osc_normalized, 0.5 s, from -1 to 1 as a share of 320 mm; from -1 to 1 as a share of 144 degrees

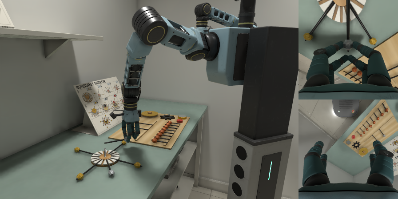R 322 40 443, 0 0 -100, 0 100 0, 112, tips 19 -66 131, 19 66 131, -19 66 131, -19 -66 131. L 152 493 74, 0 0 -100, 100 6 0, 16, tips 19 16 131, 19 -17 131, -19 -6 127, -19 6 127. Base. Camera -693 732 464, 91 -35 -24, -36 -93 1

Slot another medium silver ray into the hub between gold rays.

[0.000, 0.000, 0.000, 0.000, 0.000, 0.000, -1.00, 0.000, 0.000, 0.000, 0.000, 0.000, 0.000, 0.000, 0.000, 0.000, 0.000, 0.000, 0.000, -0.003, -0.004, -0.002, 0.000, 0.000, -0.006, 0.98, 0.000, 0.000, 0.000, 0.000, 0.000, 0.000, 0.000, 0.000, 0.000, 0.000, 0.000, 0.000, 0.000, 0.000, 0.000]
